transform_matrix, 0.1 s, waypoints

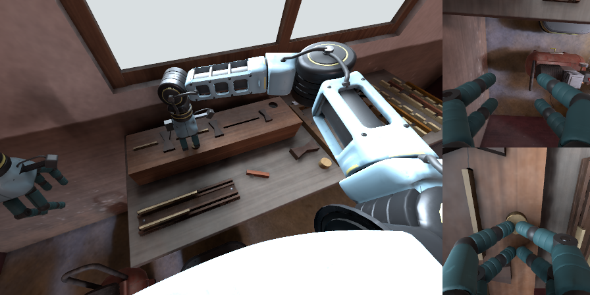R 479 -41 113, 0 0 -100, -100 -1 0, 0, tips 19 -9 129, 19 7 129, -19 8 130, -19 -8 130. L 402 321 161, 0 0 -100, -100 -6 0, 49, tips 19 33 131, 19 -32 131, -19 -32 131, -19 32 131. Base. Head -20 54. Camera 121 -24 569, 54 -20 -81, -34 -94 0
right matrix: 0.007 -1.000 0.004 0.479 -1.000 -0.007 -0.005 -0.041 0.005 -0.004 -1.000 0.113; gripper: 0.000; thumb: 0.019 -0.009 0.129; index: 0.019 0.007 0.129; middle: -0.019 0.008 0.130; ring: -0.019 -0.008 0.130
left matrix: 0.060 -0.998 -0.001 0.402 -0.998 -0.060 0.002 0.321 -0.002 0.001 -1.000 0.161; gripper: 0.049; thumb: 0.019 0.033 0.131; index: 0.019 -0.032 0.131; middle: -0.019 -0.032 0.131; ring: -0.019 0.032 0.131
base: 0.000 0.000 0.000
head: -0.351 0.950

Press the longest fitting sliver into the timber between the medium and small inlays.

right matrix: 0.005 -1.000 0.004 0.475 -1.000 -0.005 0.003 -0.039 -0.003 -0.004 -1.000 0.122; gripper: 0.030; thumb: 0.019 -0.026 0.132; index: 0.019 0.027 0.131; middle: -0.019 0.026 0.132; ring: -0.019 -0.027 0.132
left matrix: 0.050 -0.999 0.007 0.402 -0.999 -0.050 0.009 0.321 -0.008 -0.007 -1.000 0.161; index: 0.019 -0.033 0.131; middle: -0.019 -0.033 0.131; ring: -0.019 0.034 0.131
head: -0.350 0.949
